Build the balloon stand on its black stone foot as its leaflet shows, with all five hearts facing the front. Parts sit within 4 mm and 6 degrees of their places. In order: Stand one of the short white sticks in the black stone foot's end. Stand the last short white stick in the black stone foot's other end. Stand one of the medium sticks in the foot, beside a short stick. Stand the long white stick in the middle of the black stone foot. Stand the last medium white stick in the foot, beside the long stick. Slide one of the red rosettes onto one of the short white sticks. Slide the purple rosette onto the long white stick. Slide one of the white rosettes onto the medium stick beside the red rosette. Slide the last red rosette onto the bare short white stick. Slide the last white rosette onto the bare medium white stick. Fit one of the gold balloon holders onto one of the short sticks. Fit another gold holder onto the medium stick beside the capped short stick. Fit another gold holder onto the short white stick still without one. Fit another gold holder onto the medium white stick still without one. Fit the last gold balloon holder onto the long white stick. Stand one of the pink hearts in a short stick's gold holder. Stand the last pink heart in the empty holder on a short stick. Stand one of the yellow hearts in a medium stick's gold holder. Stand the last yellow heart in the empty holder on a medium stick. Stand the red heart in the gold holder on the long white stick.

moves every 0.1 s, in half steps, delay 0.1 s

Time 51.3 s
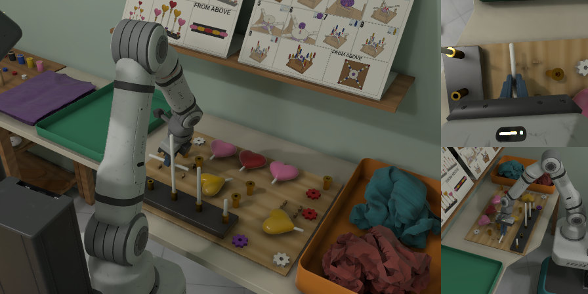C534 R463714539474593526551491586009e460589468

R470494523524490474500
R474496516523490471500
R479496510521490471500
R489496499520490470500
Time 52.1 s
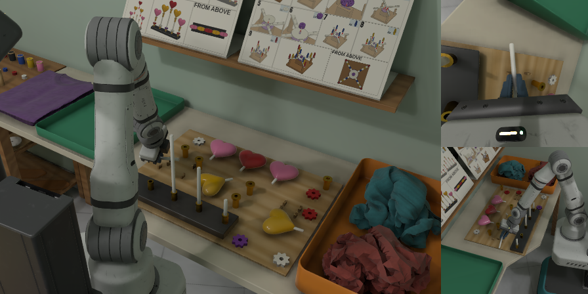C534 R456712542506586550524450583009e449585460

R510490471503492463500
R508484470500494464500
R507478472496496462500
R505474471492498462500
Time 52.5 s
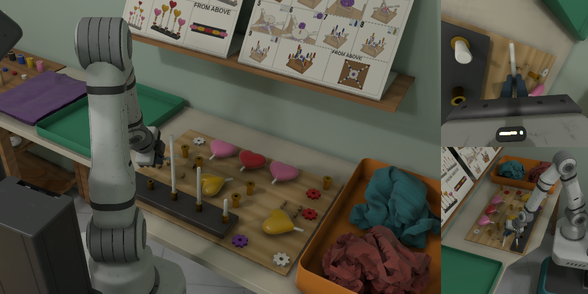C534 R458709536527581553506444583009e446584456

R503472472489498463500
R501470471488500465500
R498468472486500466500
R498466472484502465500
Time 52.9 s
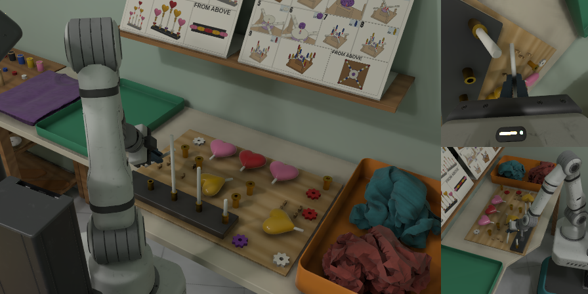C534 R459703530547575547491451587009e442582451

R497466470484502465500
R495468470483502467500
R495468470483502467500
R495470470483502467500
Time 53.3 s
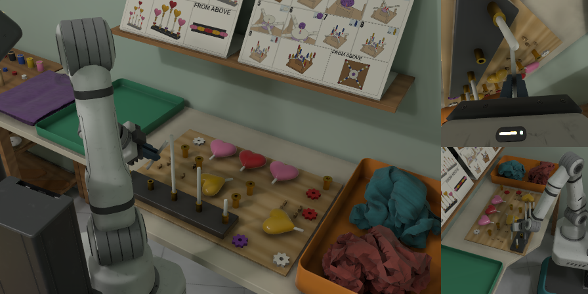C534 R458696523565566537482466592009e439582449

R493472470481502466500
R491472469481504466500
R491474469482504469500
R492478471483502471500
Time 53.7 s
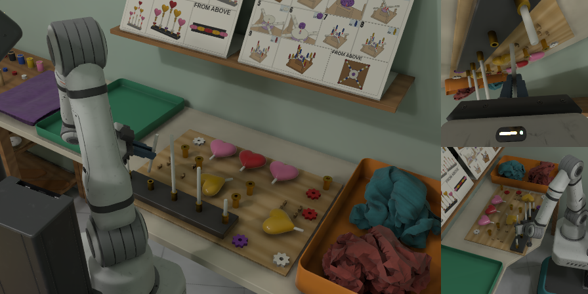C534 R456690516580552528477484596009e434583451

R495486475485502472500
R494500481488502476500
R496508487491502482500
R499508493
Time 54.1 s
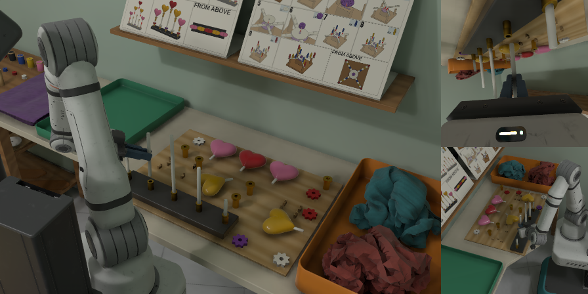C534 R454688512589539522477498597009e428586456

hold
hold
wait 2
R498504499
R498510499
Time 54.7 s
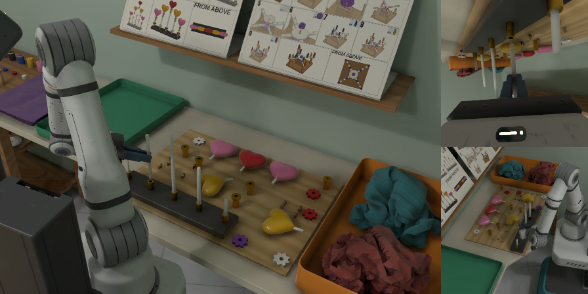C534 R454689511590538521477500597009e426587458

R498512499
R500510500
R500510500
R500510500
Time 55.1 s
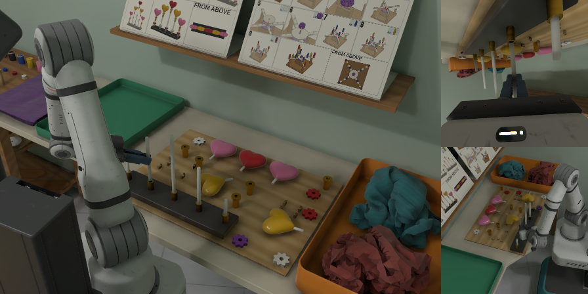C534 R454691511590538521477500597009e425588460

R500510500
R500512500
R500512500
R500512500
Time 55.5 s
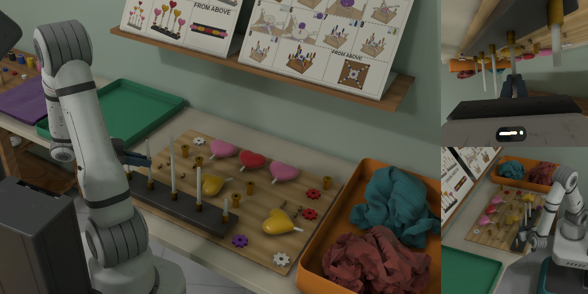C534 R454694511590538521477500597009e424589462

R500510500
R500510500
R500512500
R501512498
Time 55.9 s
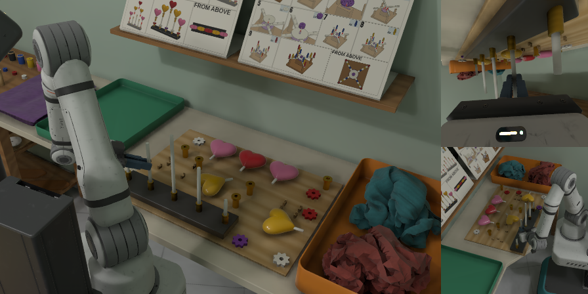C534 R454696511590538521477500597009e422590464

R500512500
R500510500
R500508500
hold
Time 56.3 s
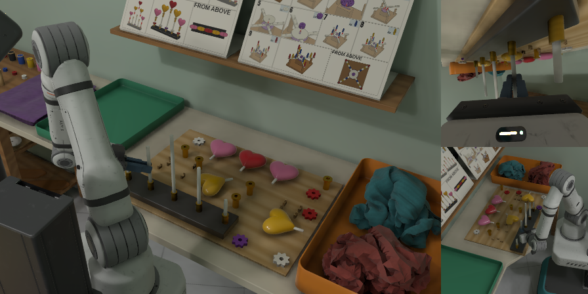C534 R454699511590538521477500597009e421591467

hold
R500502500500500500515
hold
hold
hold
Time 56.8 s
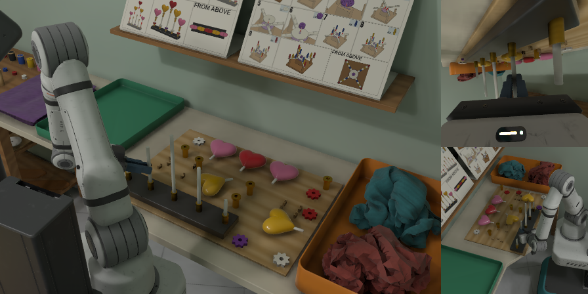C534 R454699511590537521477499597011e420592467

hold
R500498500
hold
hold
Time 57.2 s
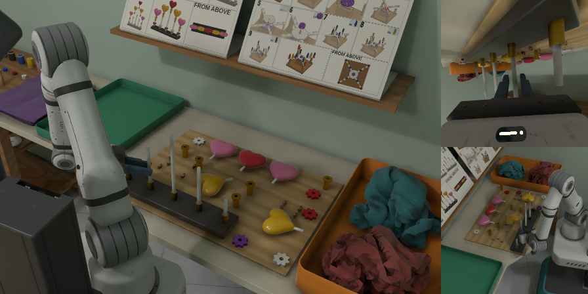C534 R454699511590538521477500597024e420592467

hold
R483494498500500500531
R470488498499500502500
R468486506503500504500
